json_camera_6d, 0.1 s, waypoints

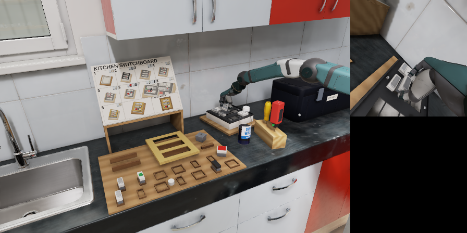R 302 -50 1380, 3 91 42, -51 -35 79, 26, tips 15 18 124, 15 73 125, 6 45 64. Base. Camera 652, -6 -91 -42
{"arm": {"position": [0.302, -0.050, 1.380], "rotation": [-0.861, 0.236, -0.451, -0.508, -0.346, 0.788], "gripper": 0.026, "thumb": [0.015, 0.018, 0.124], "index": [0.015, 0.073, 0.125], "middle": [0.006, 0.045, 0.064]}, "base": [0.000, 0.000, 0.000]}

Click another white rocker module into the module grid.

{"arm": {"position": [0.303, -0.045, 1.382], "rotation": [-0.873, 0.224, -0.434, -0.488, -0.355, 0.797], "gripper": 0.011, "thumb": [0.015, 0.025, 0.123], "index": [0.016, 0.065, 0.125], "middle": [0.006, 0.044, 0.065]}, "base": [-0.001, 0.000, 0.000]}
